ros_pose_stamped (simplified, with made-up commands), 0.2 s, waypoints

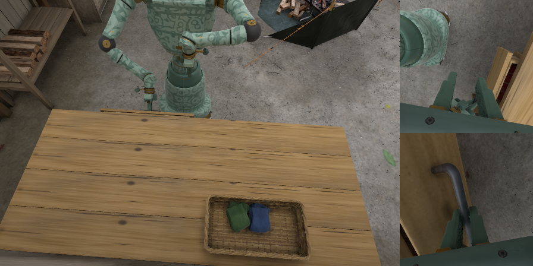R 466 -161 687, 67 0 -74, -74 -1 -67, 12. L 371 94 964, -3 0 -100, 100 0 -3, 31. Base. Camera 1256 191 1900, -48 -2 -88, -6 100 1
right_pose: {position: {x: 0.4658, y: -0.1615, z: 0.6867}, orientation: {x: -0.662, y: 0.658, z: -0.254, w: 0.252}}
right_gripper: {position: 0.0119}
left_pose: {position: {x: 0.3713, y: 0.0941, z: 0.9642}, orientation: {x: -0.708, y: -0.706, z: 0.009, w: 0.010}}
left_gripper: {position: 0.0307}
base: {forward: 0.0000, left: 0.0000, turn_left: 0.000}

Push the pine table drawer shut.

right_pose: {position: {x: 0.4881, y: -0.1600, z: 0.6891}, orientation: {x: -0.657, y: 0.646, z: -0.274, w: 0.273}}
right_gripper: {position: 0.0000}
left_pose: {position: {x: 0.3718, y: 0.0943, z: 0.9635}, orientation: {x: -0.708, y: -0.706, z: 0.010, w: 0.011}}
base: {forward: -0.0003, left: -0.0001, turn_left: 0.000}
